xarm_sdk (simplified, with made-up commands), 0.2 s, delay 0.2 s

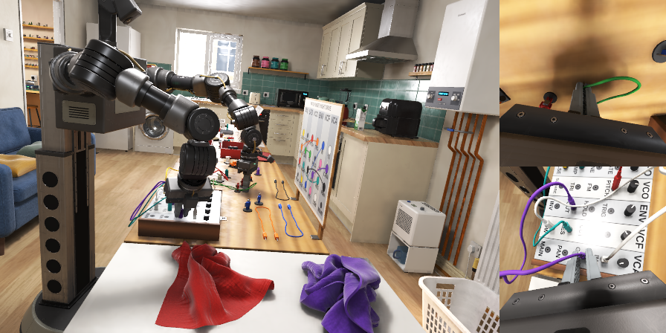R 475 -412 864, -28 47 -84, 86 50 -1, 12. L 609 30 813, 0 0 -100, -23 -97 0, 3. Base. Camera 711 -1260 1215, -7 97 -23, 99 10 10
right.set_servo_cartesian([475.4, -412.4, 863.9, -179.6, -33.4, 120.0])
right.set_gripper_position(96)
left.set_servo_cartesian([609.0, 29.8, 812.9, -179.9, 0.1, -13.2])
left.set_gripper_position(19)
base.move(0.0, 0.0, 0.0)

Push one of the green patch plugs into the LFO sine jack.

right.set_servo_cartesian([475.5, -412.6, 865.6, -179.6, -33.4, 120.0])
right.set_gripper_position(212)
left.set_servo_cartesian([608.7, 30.1, 813.0, -180.0, 0.0, -13.1])
left.set_gripper_position(1)
